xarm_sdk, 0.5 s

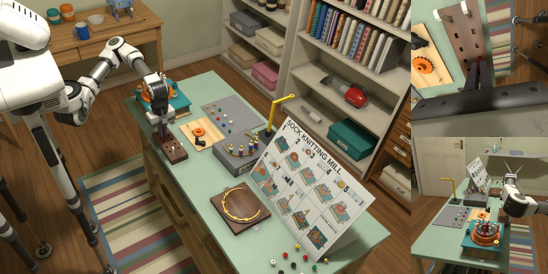R 552 -160 92, 0 0 -100, -100 -1 0, 5. Base. Camera 179 -1167 1083, 36 62 -69, 86 -50 0
arm.set_servo_cartesian([552.2, -159.8, 92.1, 179.8, 0.0, -89.2])
arm.set_gripper_position(42)
base.move(0.0, 0.0, 0.0)

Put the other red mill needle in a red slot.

arm.set_servo_cartesian([587.1, -79.5, 156.6, 179.8, 0.0, -89.1])
arm.set_gripper_position(3)
